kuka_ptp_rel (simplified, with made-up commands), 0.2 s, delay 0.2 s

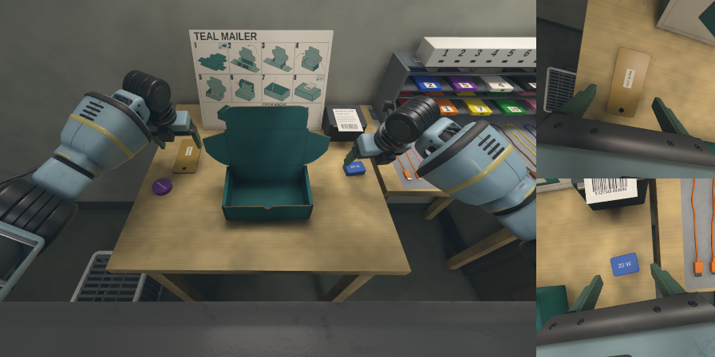R joints 69 40 -50 93 50 -84 32, 587 -267 911, 37 5 -93, 12 -99 0, 84. L joints 78 25 -47 65 46 -89 27, 654 261 908, 24 1 -97, 2 -100 0, 97. Torso joints 469. Base. Head 0 52. Camera 147 0 1381, 62 0 -78, 0 -100 0

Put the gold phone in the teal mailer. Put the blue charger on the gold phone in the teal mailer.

R: PTP_REL {A1 -0.45, A2 -1.03, A3 -0.36, A4 -2.31, A5 -0.61, A6 1.58, A7 -0.81}
R: GRIP(47.7)
L: PTP_REL {A1 -0.08, A2 -1.22, A3 -0.14, A4 -3.26, A5 -0.32, A6 1.98, A7 -1.25}
L: GRIP(61.3)
